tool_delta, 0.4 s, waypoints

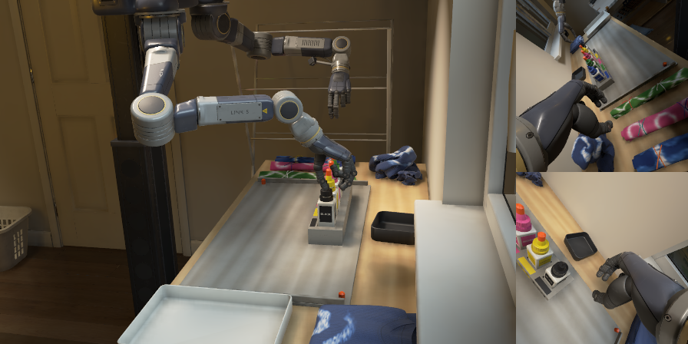R 159 481 1315, 0 100 1, 99 0 15, 28, tips 15 26 124, 24 68 126, 6 68 125, -10 40 66, -21 39 59. L 244 447 1943, 1 100 0, 23 0 97, 37, tips 15 -21 124, 24 -73 125, 6 -73 125, -10 -40 66, -21 -39 59. Base. Camera 674, -2 32 95, 100 5 0

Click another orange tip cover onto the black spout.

R371473554500499514500t500500500i500500500m500500500r499501500l500500500 L500500500500500500501t500500500i500500500m500500500r500500500l500499500 B500500500
